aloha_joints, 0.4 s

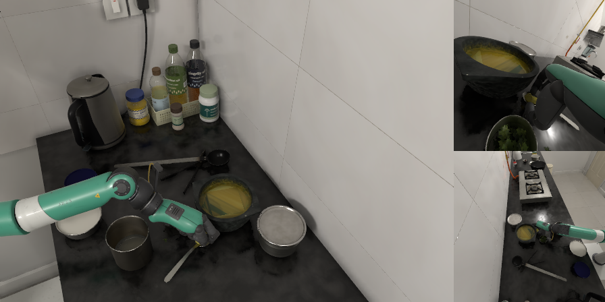R joints 11 11 90 -32 -59 53, 705 -208 6, 27 -11 -96, 54 -80 25, 10, tips 24 37 133, 26 81 135, 9 54 84. Camera 517 -720 848, 34 65 -69, 89 -45 1
[0.195, 0.191, 1.571, -0.560, -1.031, 0.922, 0.09, 0.024, 0.037, 0.133, 0.026, 0.081, 0.135, 0.009, 0.054, 0.084]

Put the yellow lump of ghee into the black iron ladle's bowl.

[0.203, 0.207, 1.570, -0.513, -1.076, 0.890, 0.08, 0.024, 0.038, 0.132, 0.026, 0.080, 0.134, 0.009, 0.055, 0.084]
